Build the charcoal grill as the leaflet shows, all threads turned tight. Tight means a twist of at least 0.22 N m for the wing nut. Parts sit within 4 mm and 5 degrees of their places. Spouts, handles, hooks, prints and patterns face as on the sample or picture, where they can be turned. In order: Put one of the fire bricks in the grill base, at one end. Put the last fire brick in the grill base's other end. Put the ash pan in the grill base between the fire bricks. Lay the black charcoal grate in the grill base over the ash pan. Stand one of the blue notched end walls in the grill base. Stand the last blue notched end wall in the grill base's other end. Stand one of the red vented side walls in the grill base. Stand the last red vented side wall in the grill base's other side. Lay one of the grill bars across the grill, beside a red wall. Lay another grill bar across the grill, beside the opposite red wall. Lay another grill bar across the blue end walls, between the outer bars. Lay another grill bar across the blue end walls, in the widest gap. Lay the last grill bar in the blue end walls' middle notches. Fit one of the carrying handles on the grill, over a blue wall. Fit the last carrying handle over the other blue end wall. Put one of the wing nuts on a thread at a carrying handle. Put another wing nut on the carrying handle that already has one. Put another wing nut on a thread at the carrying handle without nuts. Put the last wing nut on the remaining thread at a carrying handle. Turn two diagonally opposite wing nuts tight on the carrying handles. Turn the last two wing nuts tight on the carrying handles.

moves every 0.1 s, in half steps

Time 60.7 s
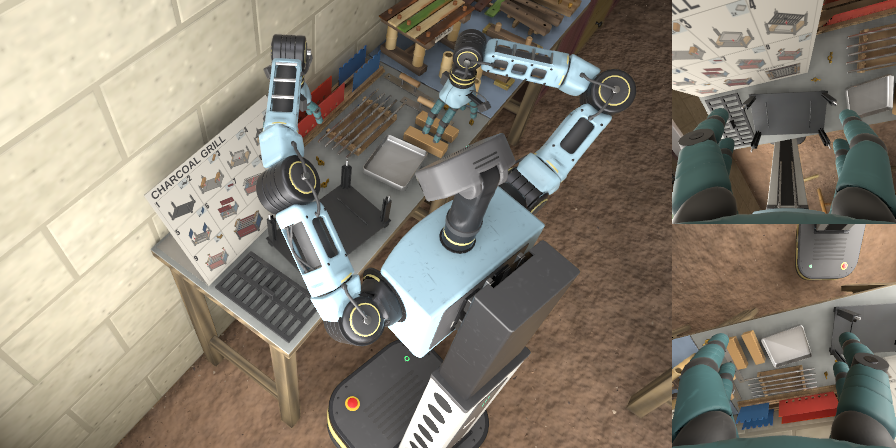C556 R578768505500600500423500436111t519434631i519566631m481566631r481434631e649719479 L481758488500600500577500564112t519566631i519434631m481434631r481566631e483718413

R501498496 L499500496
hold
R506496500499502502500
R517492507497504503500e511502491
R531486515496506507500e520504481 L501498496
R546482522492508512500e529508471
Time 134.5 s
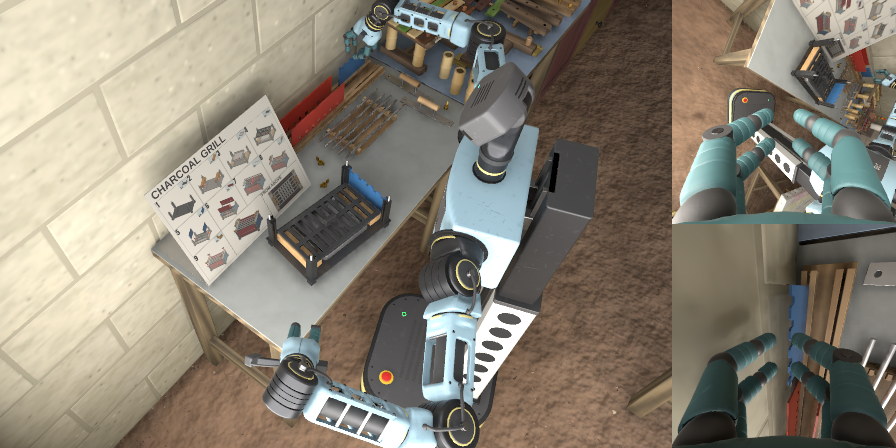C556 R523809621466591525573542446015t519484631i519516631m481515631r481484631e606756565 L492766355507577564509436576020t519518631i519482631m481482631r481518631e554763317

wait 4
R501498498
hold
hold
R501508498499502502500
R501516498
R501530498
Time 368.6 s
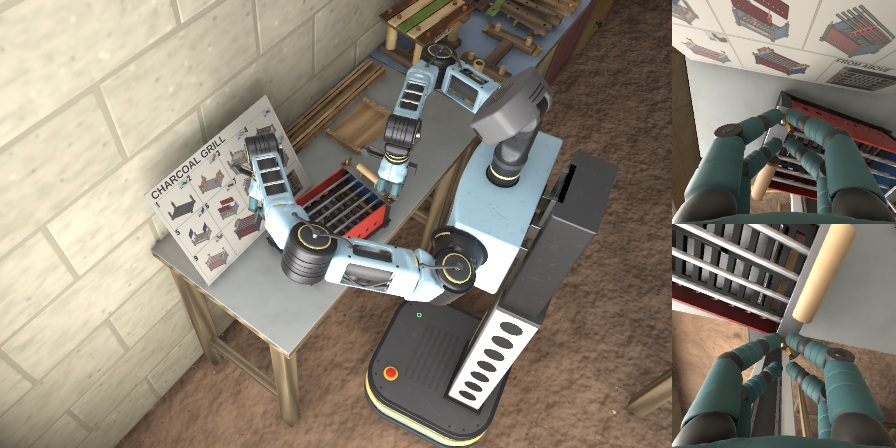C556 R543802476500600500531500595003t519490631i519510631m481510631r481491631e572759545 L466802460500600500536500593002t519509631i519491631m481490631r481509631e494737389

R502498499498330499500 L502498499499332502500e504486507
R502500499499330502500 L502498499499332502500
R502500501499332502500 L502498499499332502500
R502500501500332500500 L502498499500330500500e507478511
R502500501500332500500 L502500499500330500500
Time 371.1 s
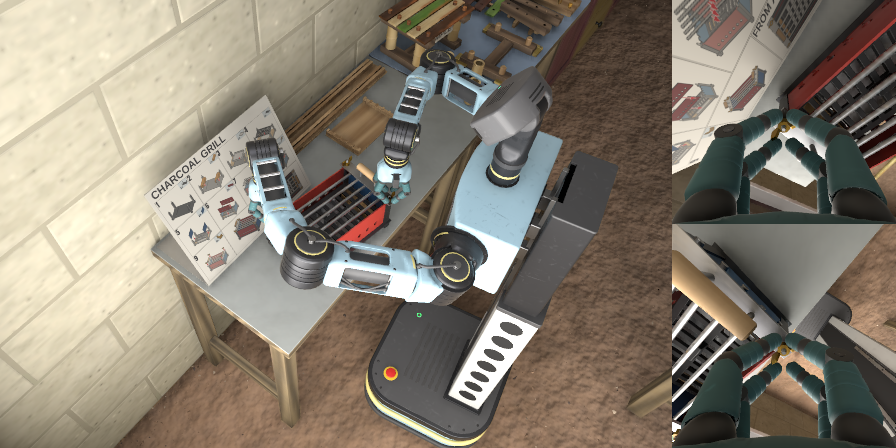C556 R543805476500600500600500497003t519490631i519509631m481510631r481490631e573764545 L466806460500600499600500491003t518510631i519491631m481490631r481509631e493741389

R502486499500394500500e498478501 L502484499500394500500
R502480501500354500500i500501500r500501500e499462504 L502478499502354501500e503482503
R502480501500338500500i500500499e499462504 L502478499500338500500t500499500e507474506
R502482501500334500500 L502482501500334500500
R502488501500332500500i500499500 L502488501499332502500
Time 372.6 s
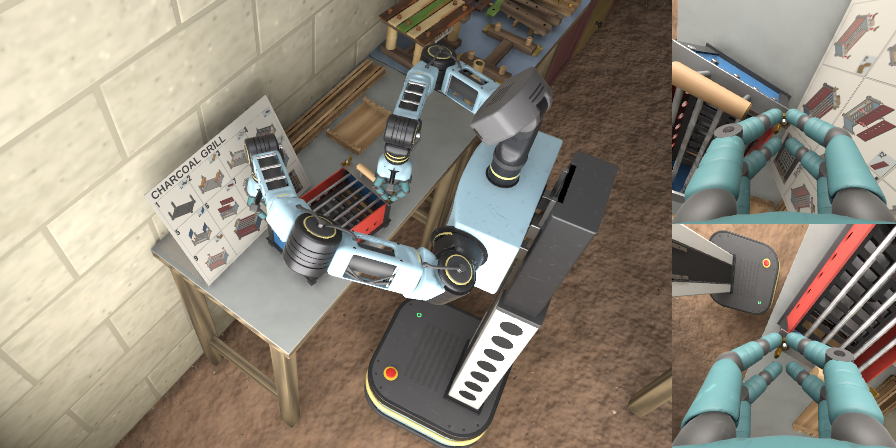C556 R543802476500600500401500510003t519490631i519510631m481510631r481490631e572760545 L466802460500600500401500515002t518509631i519491631m481490631r481509631e496732391

R500522500500526500500 L502522499500528500500
R502518501500606500500 L502518499500606500500
R502512501500646500500 L502510501500646500500
R502506499499662502500 L500506500500662500500t500501500
R502502499499666502500 L500502500500666500500e495520496
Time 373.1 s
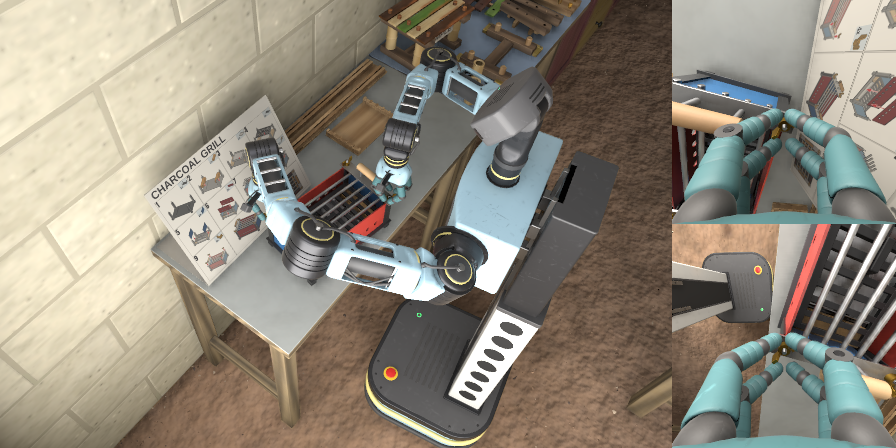C556 R543805476500600500418500557002t519490631i519509631m481510631r481491631e572762545 L466805460500600500421500561001t518508631i519491631m481490631r481509631e495735390

R502502501500668500500 L502502501500668500500t500502500
R502500501500670500500i500501500 L502500499500670500500
R502500501500670500500r500498500 L502500499500670500500t500503501
R502500499500670500500 L502500499500670500500e496516501
R502500499500670500500e500500500 L502500499500670500500
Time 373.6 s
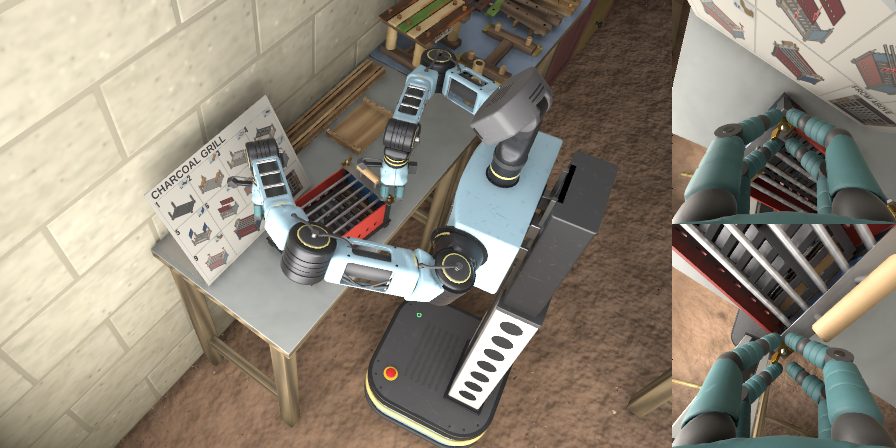C556 R543806476500600500515500599002t519490631i519509631m481510631r481491631e573763546 L466806460500600500520500598003t519510631i519491631m481490631r481509631e494738390

R502500499500670500500 L502498501500670500500
R502500499500670500500i500502500r500499501 L502498501502670501500
R502500499500670500500 L502500501501670498500
R502500499500670500500r500499501 L502498499500670500500m500500499
R502500499500662500500i500502501 L502498499500660500500t500499500e498510501
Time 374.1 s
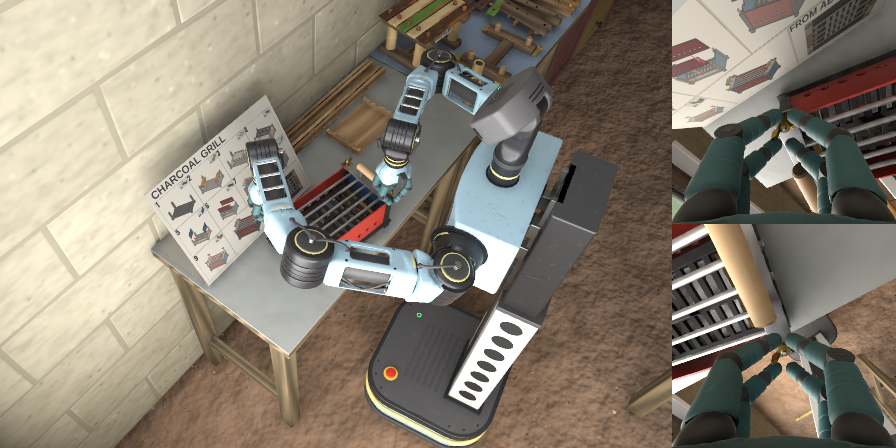C556 R543806476500600500596500530002t519490631i519509630m481510631r481490631e573763545 L466806460500600500597500524004t519511631i519491631m481490631r481509631e493741389

R502500499500620500500 L502500499500620500500
hold
hold
L502498501m500500501
Rr500501499 L502498501500504500500
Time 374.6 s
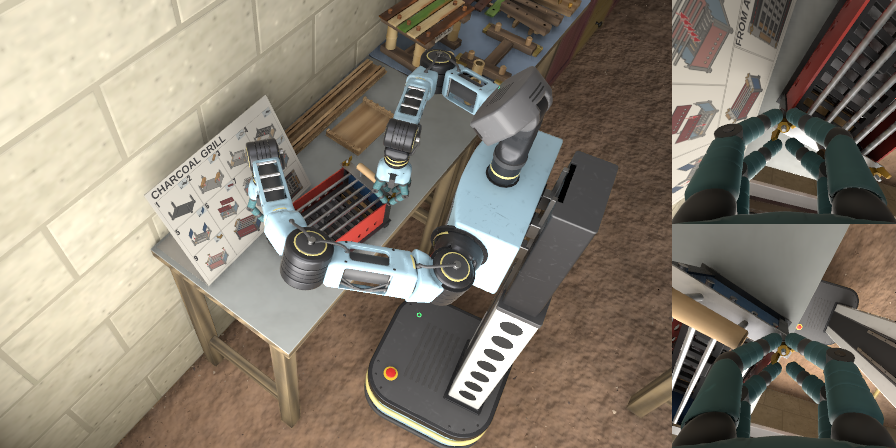C556 R543806476500600500598500478002t519490631i519509631m481510631r481489632e573764545 L466806460500600500596500472003t519510631i519491631m481490630r481509631e493742389

Ri500502501
hold
R502498501500492500500i500503501 L502498499500492500500t499499499
R502496501500452500500 L502494499500450500500
R502490501500402500500 L502490499500402500500
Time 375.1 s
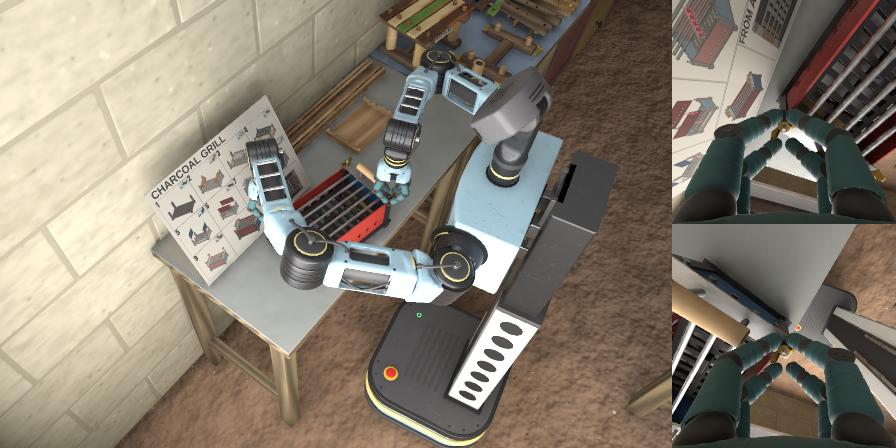C556 R543806476500600500599500489004t519490631i519511631m481510631r481491631e573764545 L466805460500600500599500483002t518509631i519491631m481490631r481509631e493741389

R502484499500364500500i500501500 L502484499500362500500
R502480499500344500500i500499500 L502480499500344500500e505480506
R502480499500336500500e496482501 L502480499499336502500t501501501e507474506
R502484501500332500500e501464504 L502482501499332502500
R502488501500330500500e501466504 L502488501499330502500
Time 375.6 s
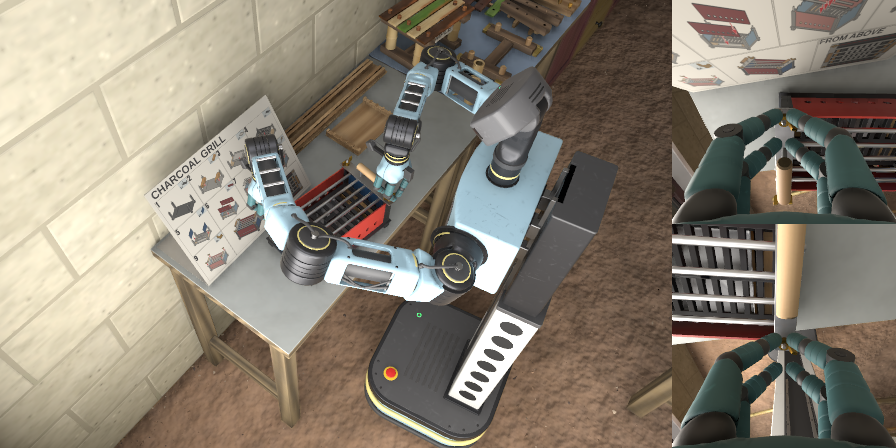C556 R543802476500600500560500580004t519490631i519511631m481510631r481491631e572761545 L466802460500600500565500576003t519510631i519491631m481490631r481509631e494738389

R502492501500330500500e501476502 L502492501500330500500
R502496499500330500500 L502498499500330500500
R502498499500330500500i500499499 L502496499500330500500
R502500499500330500500 L502498499499330502500
R502500501500330500500i500499500 L502498499499332502500
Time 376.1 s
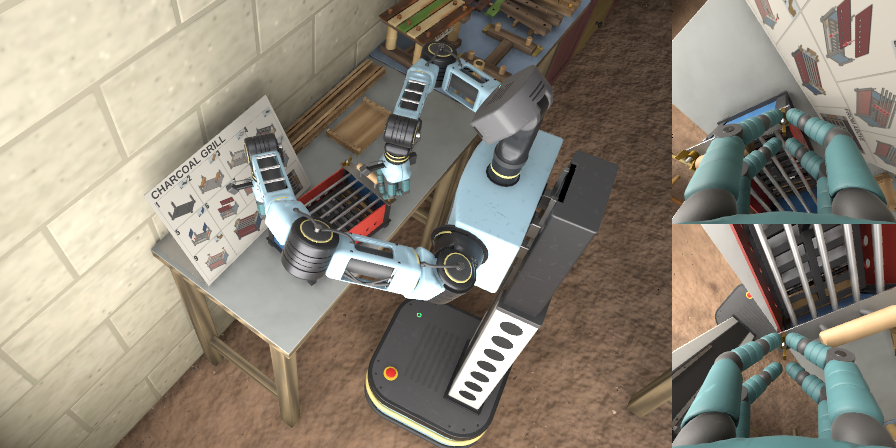C556 R543802476500600500454500589003t519490631i519510631m481510631r481491631e572758545 L466802460500600500459500591003t519510632i519491631m481490631r481509631e495734390

R502500501498332499500 L502498499499332502500
R502500501498332499500 L502500501500332500500
R502506499498332499500 L502506501500330500500
R501512498499346502500 L502512501500346500500e508488515
R501520498499430502500 L502518499500430500500
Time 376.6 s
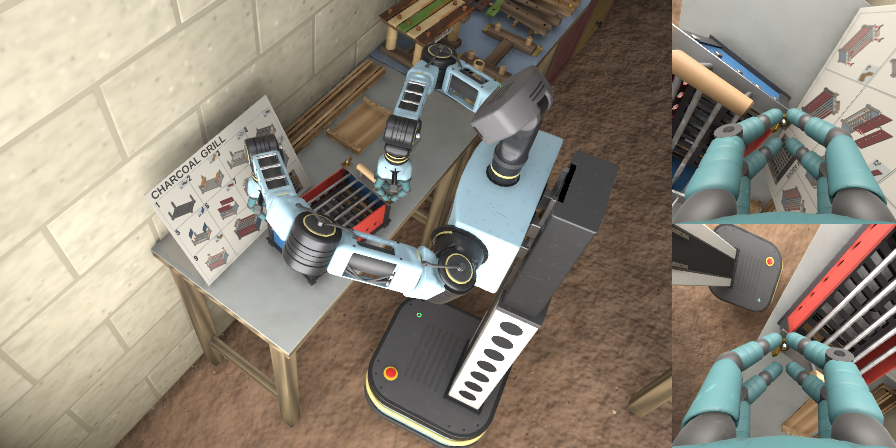C556 R543803476500600500400500502003t519490631i519509631m481510631r481491631e572759546 L466803460500600500400500508003t519510632i519491631m481490631r481509631e496732391

R502524501500526500500 L502522499500526500500
R502518501500606500500 L502518499500606500500
R502512501500646500500 L502512499500646500500
R502504499500662500500 L502504499500662500500
R502502499500666500500i500501500 L502502499500666500500e494518498
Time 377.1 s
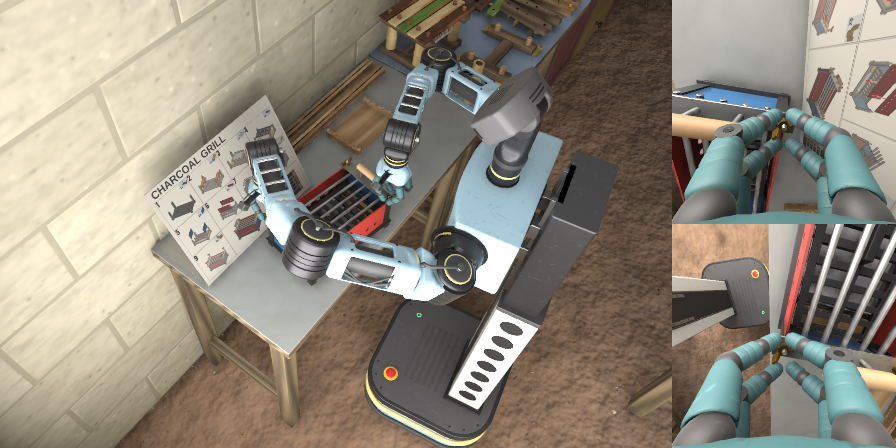C556 R543806476500600500424500565002t519490631i519509631m481510631r481491630e573762546 L466806460500600500428500569002t519509631i519491631m481491631r481509631e495735391

R502500499500668500500r500499501e500496500 L502502501500668500500t499500500
R502500499500670500500 L502500501500670500500
R502500501500670500500 L502500499500670500500
R502500501500670500500 L502500499500670500500
R502500501500670500500r500499501 L502500499500670500500
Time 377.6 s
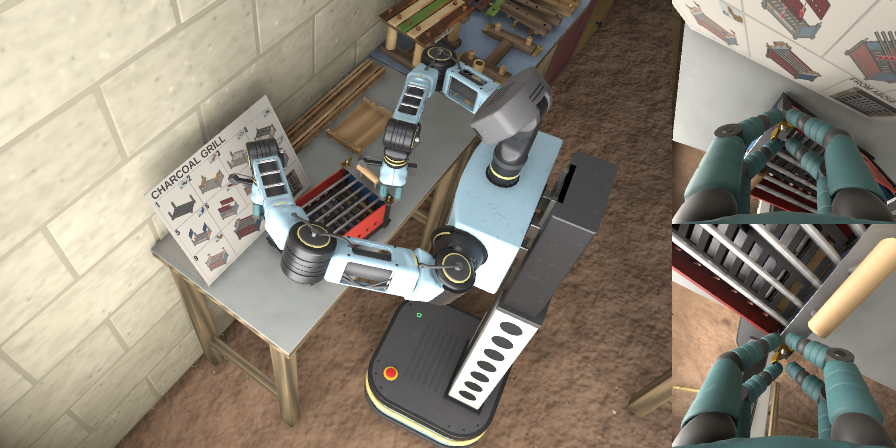C556 R543806476500600500526500597002t519490631i519509631m481510631r481491631e573761546 L466806460500600500531500595002t518509631i519491631m481491631r481509631e494738390

R502500499500670500500r500499501 L502500499500670500500
R502500499500670500500 L502500501501670498500e498514499
R502500499500670500500i500502500 L502500501501670498500
R502500499501670498500 L502498499500670500500t500501500
R502500499501652498500i500502501 L502498499500652500500m500499499
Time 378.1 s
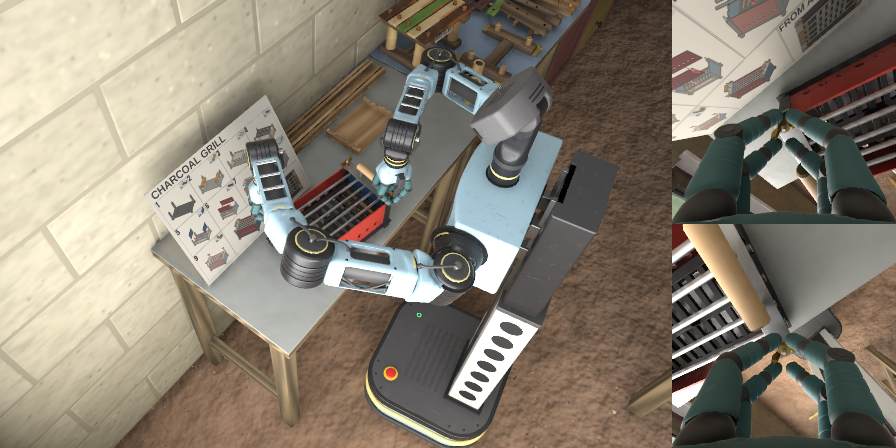C556 R543806476500600500598500519002t519490631i519509630m481510631r481490632e573762546 L466806460500600500599500513002t518509631i519491631m481491631r481509631e493741389

R502496499501570498500 L502496499500570500500
R502492499500474500500 L502492499500472500500
R502484499500394500500r500500499 L502484501500394500500e505482506
R502480499499354502500 L502478501500354500500
R502480501499338502500i500499500 L502478501500338500500m500500501
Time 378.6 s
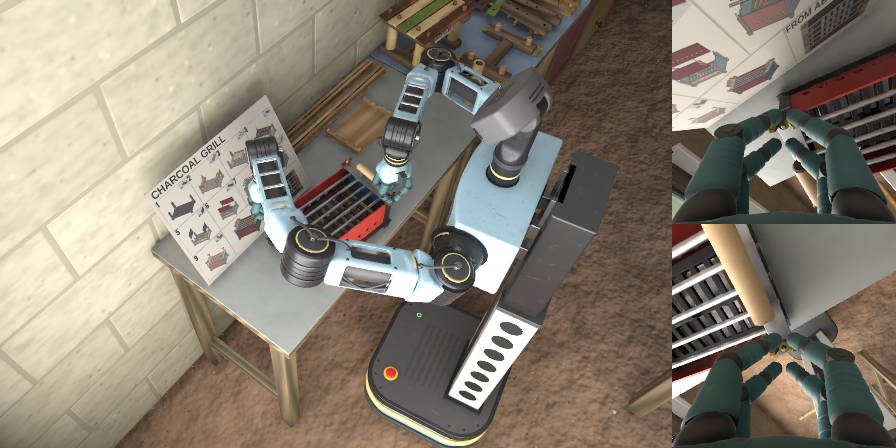C556 R543804476500600500589500546004t519490631i519511632m481510631r481490631e572762545 L466804460500600500591500541003t518510631i519491631m481490630r481509631e493740389

R502482501500334500500 L502480501499334502500
R502488501500332500500 L502488499499332502500
R502494501500330500500 L502492499499332502500m500501500
R502498501499330502500 L502496499500330500500e506480508
R502498499499330502500 L502498499500330500500
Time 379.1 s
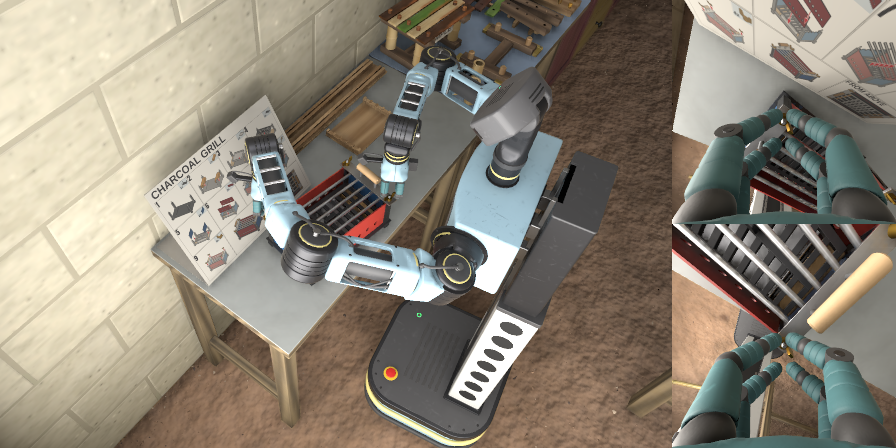C556 R543802476500600500497500600003t519490631i519510631m481510631r481490631e572761545 L466802460500600500503500600003t518510631i519491631m481490631r481509631e494736389

R502498499499330502500 L502498499500330500500
R502498499500330500500 L502498499500330500500
R502500501500330500500 L502498499499330502500
R500500500500332500500 L502500501499330502500
R500506500500332500500 L502506501499332502500e507482512
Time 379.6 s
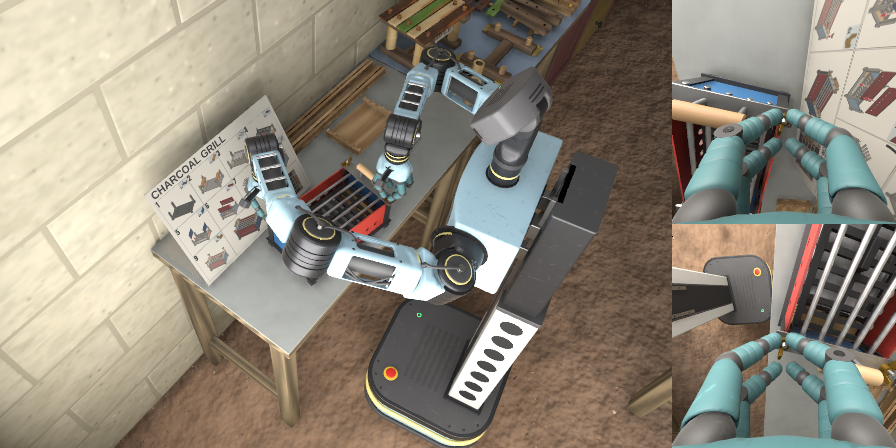C556 R543802476500600500409500541003t519490631i519509631m481510631r481490631e572762545 L466802460500600500411500546003t518510631i519491631m481490631r481509631e495733390

R502512501500348500500 L502512501500348500500
R502520499500430500500 L502520499500430500500
R502524499500526500500 L502522499500526500500
R502520499500606500500 L502518499500606500500
R502512499500646500500 L502510499500646500500
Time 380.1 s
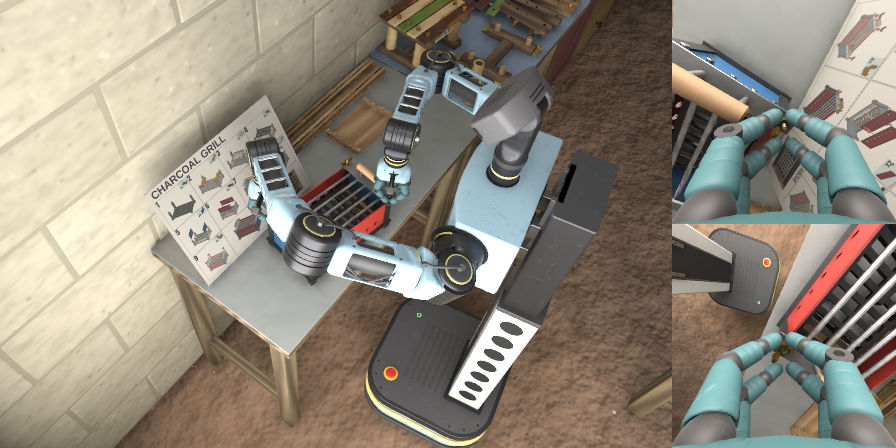C556 R543805476500600500404500528003t519490631i519509631m481510631r481491630e572763545 L466805460500600500406500533002t519509631i519491631m481490631r481509631e495733391

R502506499500662500500 L502506499500662500500e492524498
R502502501500666500500r500499501e502502501 L500502500500666500500
R502500501500668500500 L502502501500668500500
R502500501500670500500r500498501 L502500501500670500500
R502500501502670501500i500501499r500498501 L502500499500670500500
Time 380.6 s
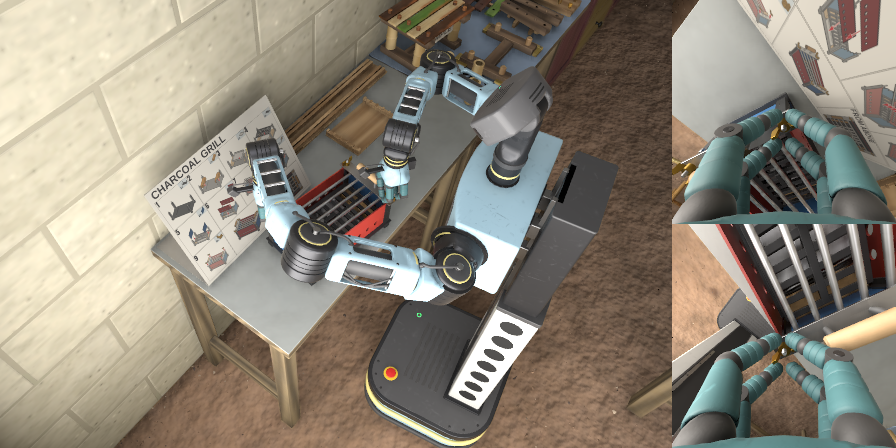C556 R543806476500600500481500598002t519490631i519509631m481510631r481491631e573764545 L466806460500600500487500599002t519509631i519491631m481491631r481509631e494736390

R502500499502670501500 L502500499500670500500e496516499
R502500499502670501500e499480504 L502500501501670498500
R502500499500670500500 L502500501500670500500
R502498501500670500500i500501501 L502498501500670500500
R502500499500670500500r500499501e501490502 L502498499500670500500t500501501
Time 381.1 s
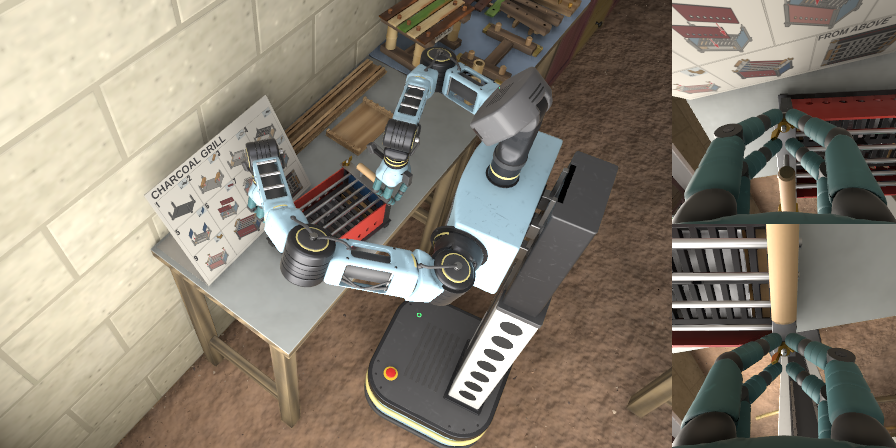C556 R543806476500600500580500559002t519490631i519509630m481510631r481490631e573762546 L466806460500600500584500555002t519509631i519491631m481491631r481509631e493739389

R502500501500670500500 L502500499500670500500t500501501
R502500499500662500500 L502500499500662500500m500499500
R502500499500620500500 L502500499500620500500
hold
Ri500502501r500500499
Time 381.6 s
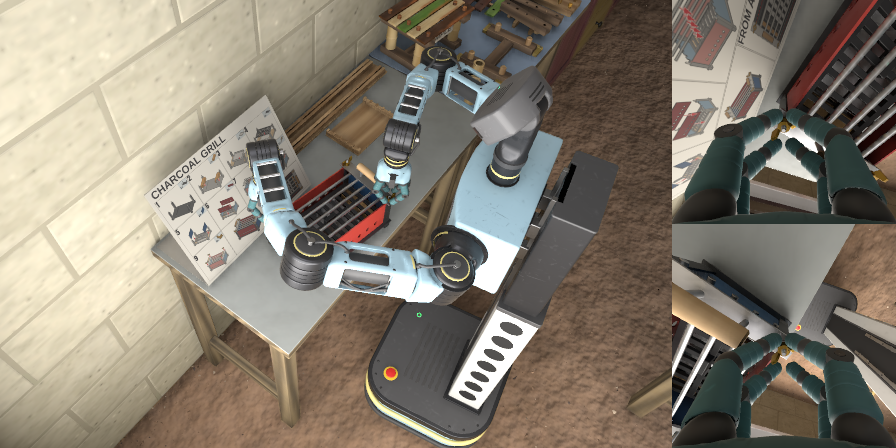C556 R543806476500600500598500480002t519490631i519509631m481510631r481490632e573762546 L466806460500600500597500475003t519510632i519491631m481490631r481509631e493742388

hold
R502500499500504500500 L502498501500504500500
hold
Rr500501500 Lt500500499
hold
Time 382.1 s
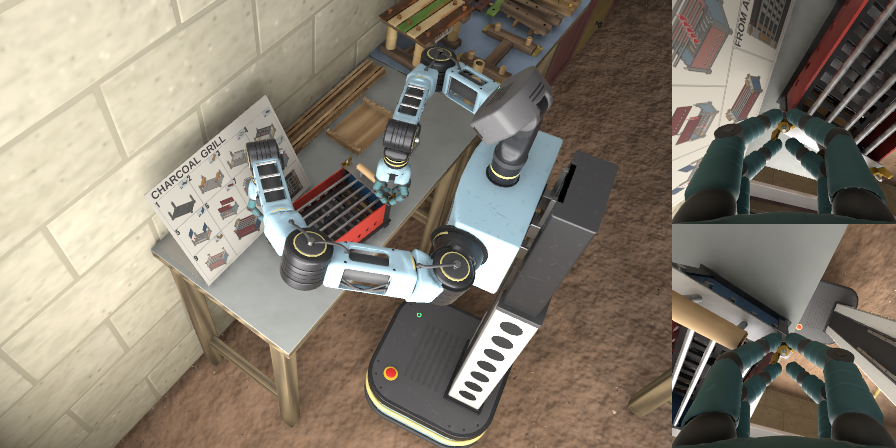C556 R543806476500600500597500477003t519490631i519509631m481510631r481490631e573762546 L466806460500600500596500472003t519510631i519491631m481490631r481509631e493742388

R502498501500492500500i500502501 L502498499500492500500m500500501
R502494501500450500500 L502496499500450500500
R502490501500402500500 L502490499500402500500e505484506
R502484499500362500500i500501500 L502484499500362500500
R502480499499342502500i500499499 L502478501500342500500
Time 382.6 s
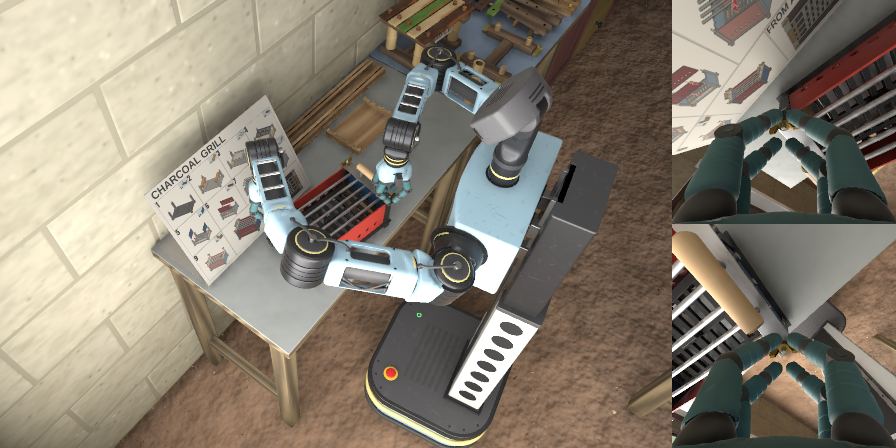C556 R543805476500600500597500526004t519490631i519511632m481510631r481491631e572761546 L466805460500600500598500521003t519510631i519491631m481490632r481509631e493740389

R502480499499336502500 L502478501500336500500m500500499
R502484499500332500500 L502482501499332502500
R502488501500332500500 L502488499499332502500
R500492500500330500500e500492500 L502492499499330502500e506478508
R502496501500330500500 L502496499500330500500
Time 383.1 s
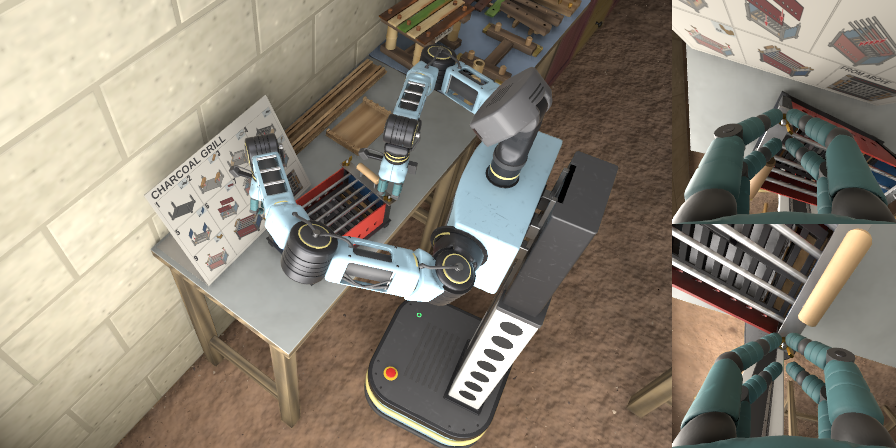C556 R543802476500600500520500598003t519490631i519510631m481510631r481491631e572760545 L466802460500600500525500597003t519510631i519491631m481490631r481509631e494737389

R502498499499330502500 L502498499500330500500
R502500499499330502500 L502500499500330500500
R502500499500332500500 L502498499500332500500
R502500501500332500500 L502498499500332500500e505484510
R502500501500332500500 L502500501500332500500
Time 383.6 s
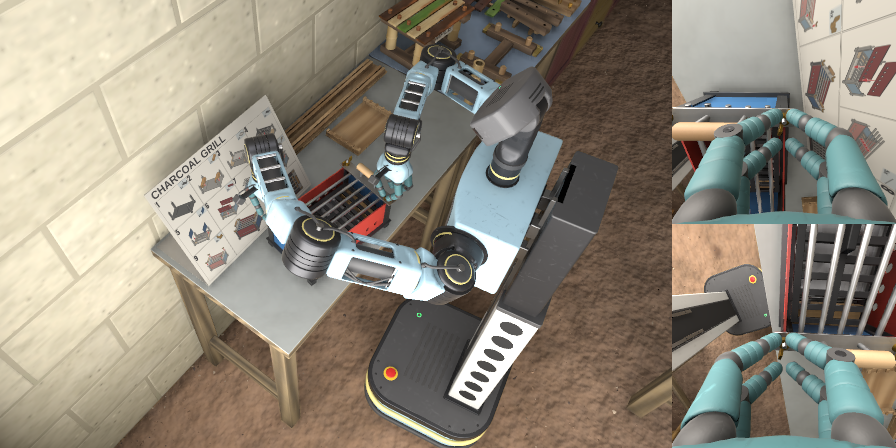C556 R543802476500600500420500561003t519490631i519510631m481510631r481491631e572760545 L466802460500600500424500565003t519510631i519491631m481490631r481509631e495733390

R502506501500330500500 L502506501499330502500
R502512501500346500500 L502512501500346500500
R502520499500428500500 L502518499500428500500e501498511
R502524499500524500500 L502522499500524500500e496510505
R502518499500604500500 L502518499500600500500e493518502
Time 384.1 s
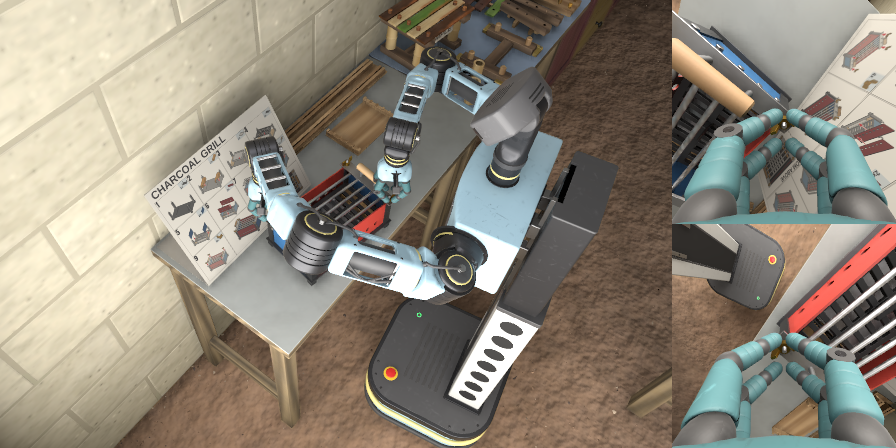C556 R543805476500600500400500509003t519490631i519510631m481510631r481491631e572762545 L466805460500600500401500514003t519510631i519491631m481490631r481509631e496732391

R500512500500644500500 L502512499500640500500e492522500
R502504501500658500500 L502504499500656500500
R502502499500664500500 L502502499500660500500t500500501
R502502499500666500500r500499500 L502502501500662500500
R502502499500666500500 L502502501500664500500m500500501
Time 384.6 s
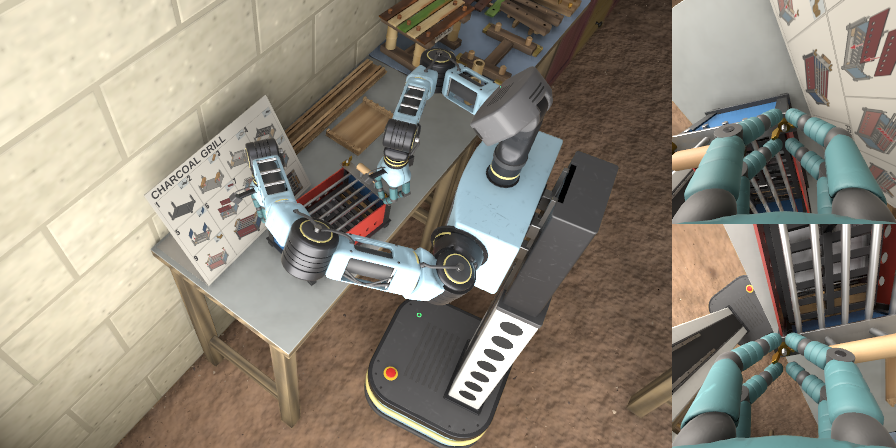C556 R543806476500600500458500591002t519490631i519509631m481510631r481491631e572763545 L466806460500600500460500592002t519509631i519491631m481491631r481509631e494735390

R502500499500666500500i500501501 L502500501500664500500
R502500501500666500500 L502498499500664500500e496514499
R502500501502666501500r500498501 L502498499500664500500t499501500
R502500501502664501500 L502500499500660500500
R502500499502650501500 L502500499500648500500
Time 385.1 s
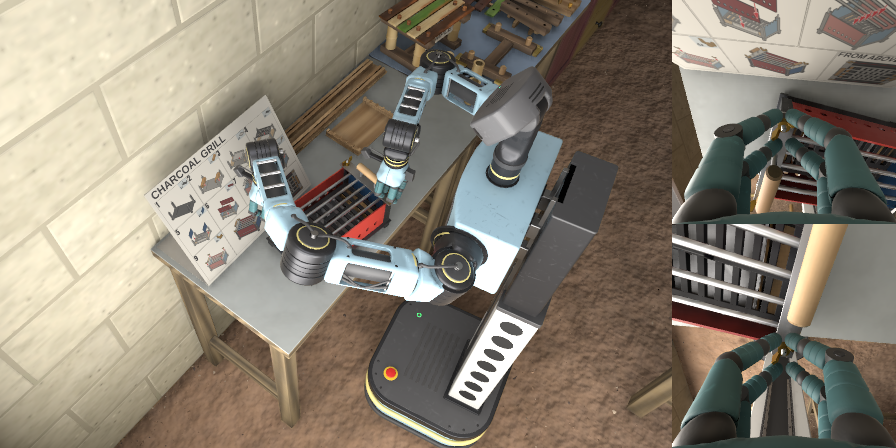C556 R543806476500600500561500579002t519490631i519509631m481510631r481491631e573764545 L466806460500600500562501578002t519509631i519491631m481491631r481509631e494739389

R502500499500634500500 L502498499500632500500t500501500m500499500
R502500499500612500500 L502498499500612500500
R502500499500596500500i500502501r500498501 L502498501500596500500t499502501
R502500499500578500500r500497501 L502498501501580498500e499506502
R502500499500566500500i500503501 L502498501501566498500
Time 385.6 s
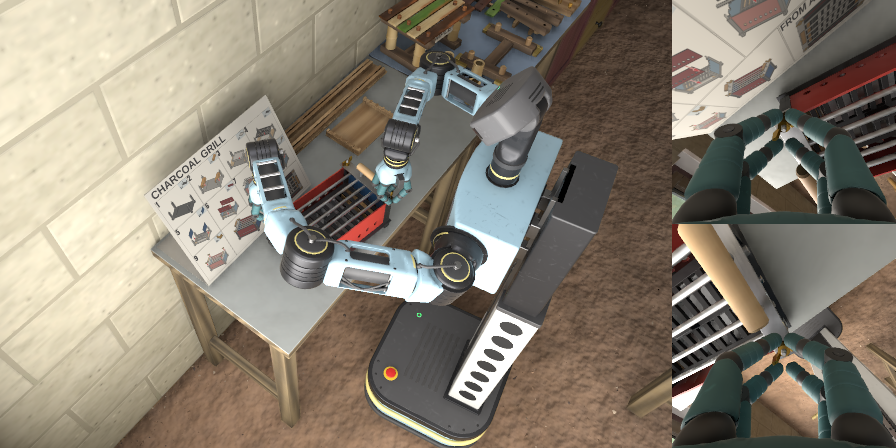C556 R543806476500600500597500522001t519490631i519508631m481510631r481492631e573765545 L466806460500600500598500521001t519509631i519491631m481492631r481509631e493741389

R502500499500554500500i500504501 L502498501500554500500t499503501m500497501
R502500499500542500500 L502498501500542500500
R502500499500528500500r500496501 L502498501500528500500m500496501
Ri500505502
Ri500506502 Lm500495501
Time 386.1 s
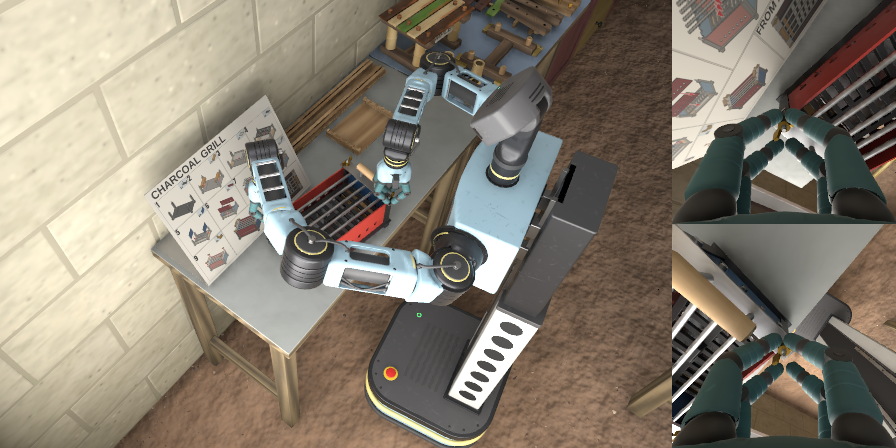C556 R543806476500600500600500500001t519490631i519507630m481510631r481492630e573765545 L466806460500600500600500499001t519509631i519491631m481493630r481509631e493741389

Rr500495502 Lt498504501
Ri500507502 Lm500494502
hold
R502500499500500500500r500494502 Lm500493502
R502498499500486500500i500508502 L504498501499486502500t498504501
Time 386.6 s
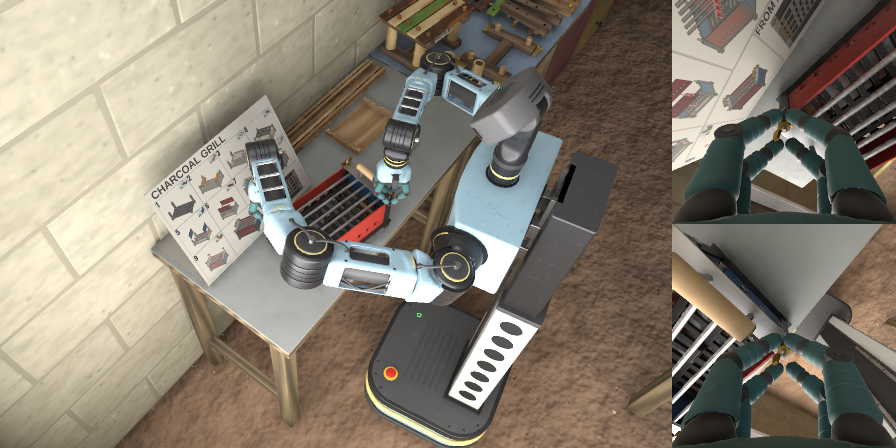C556 R543806476500600500600500500001t519490631i519508630m481510631r481492631e573765545 L466806460500600500600500498002t519509631i519491631m481492630r481509631e493741389

R502496499500474500500 L504494501499474502500m500493502
R502486499500474500500i500508503r500494502e498480501 L504484501500474500500t497504501m500492502
R504472501t500494500i500514502m500506500r500488501e499466504 L502468499t498510500i500494500m500487501r500506500
R506448514t500482500i500527500m500518500r500475499e509438513 L496440484502494501500t499523499i500482500m500473500r500518500
R511426533500500500500t500473500i500538496m500527500r500466497e526432526 L489418467t499536497i500472500m500460497r500528500
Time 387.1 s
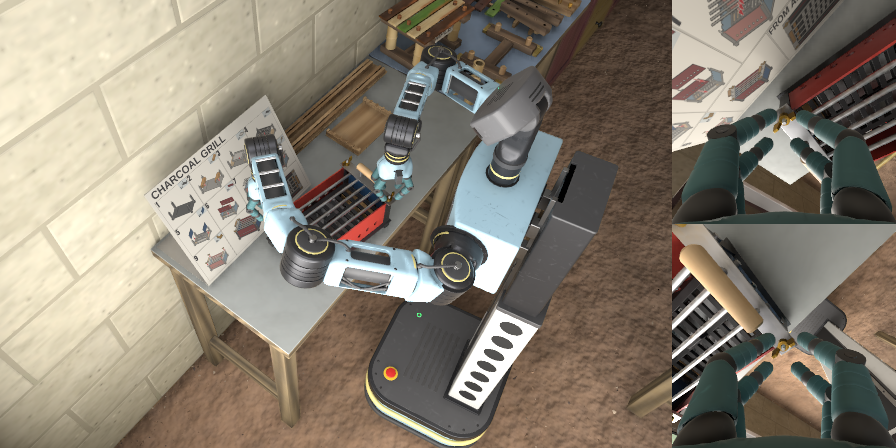C556 R543801477500600500599500513032t519479631i519527633m481519631r481474632e573761546 L466801459500600500599500511028t517526631i519481631m481474632r481519631e493739388

R516420565500504500500i500520498r500480499 L477410437500506500500t501521499m500477498
R523422592500506500500i500506499r500493500 L469410409500508500500t502507500m500493499
R530430615500508500500t500494500i500496500r500501500e614452559 L467416386498512499500t502497501m500504501e516474417
R536434625500510500500t500498500m500503500r500502500e628458555 L471422374498512499500t501497501e520480410
R539436628500510500500e632466546 L479424367498512499500e526484406
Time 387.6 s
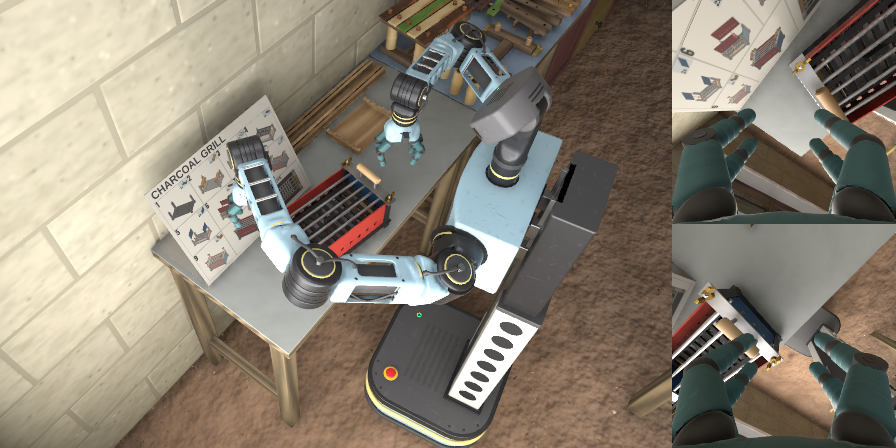C556 R547787496500600499600500508061t518462631i519539631m481537631r481461631e589750555 L460784441500600500600500505060t519539631i519462631m481461631r481538631e496734375

R541438629500510500500 L486428364498512499500t500499500m500501500e530492407
R543438630502510499500i500499500 L491432368498510499500e533496412
R545440630502510499500 L495440377498510499500
R545442624502510499500 L497452403
R542448611502508499500 L500466429498506499500
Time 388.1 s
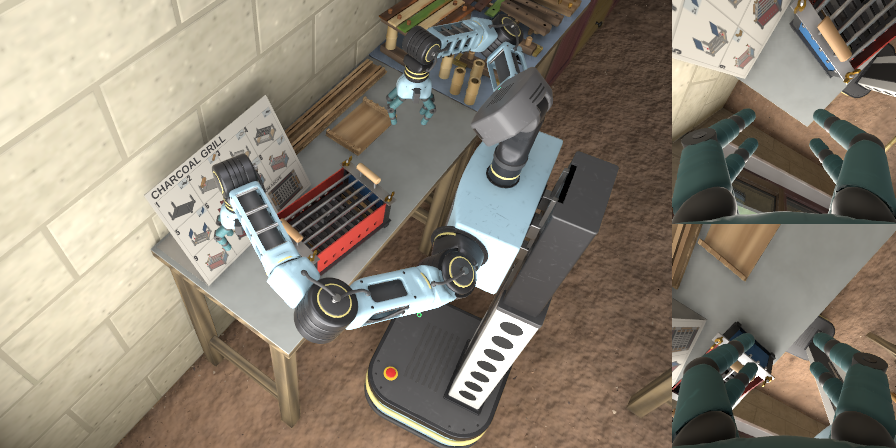C556 R554776520500600499600500501060t518462631i519539631m481538631r481461631e612748560 L458773418500600501600500498060t519538631i519462631m481462631r481538631e502734358

R534460587502506499500 L502480459
R527472564 L501490477
R516484538
hold
hold
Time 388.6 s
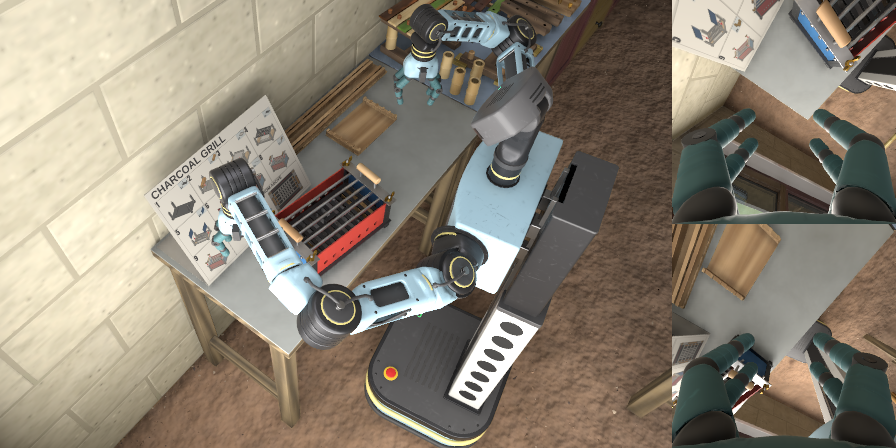C556 R558771531500600500600500499060t518462631i519539631m481538631r481461631e621748560 L458771414500600500600500497060t519538631i519462631m481462631r481538631e503734355

R504498501 L502498499
hold
hold
hold
hold
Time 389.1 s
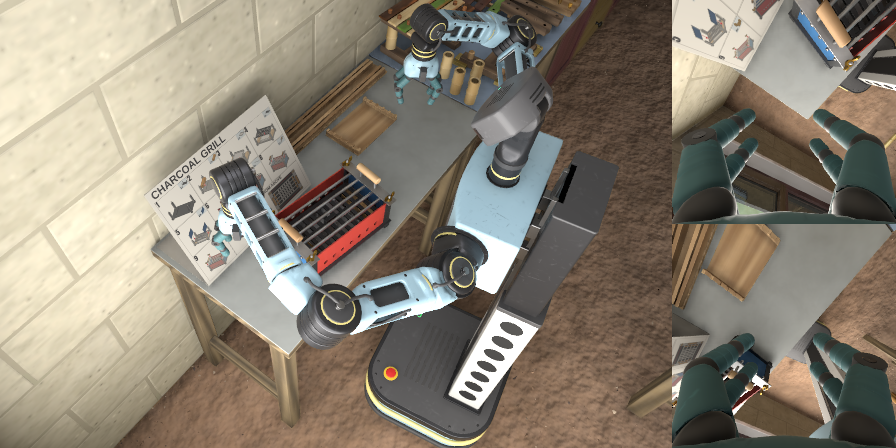C556 R558771531500600500600500499060t518462631i519539631m481538631r481461631e621748560 L458771414500600500600500497060t519538631i519462631m481462631r481538631e503734355

hold
hold
hold
hold
hold
